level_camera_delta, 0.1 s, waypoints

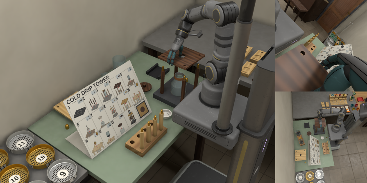R 182 971 1435, 0 100 -1, -66 -1 -75, 60, tips 13 4 105, 20 78 106, 5 77 105. Base. Camera 1237, 0 63 77, 100 1 0

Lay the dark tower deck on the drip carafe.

R500539500501495499485t501526497i499489501m500486498 B501499500
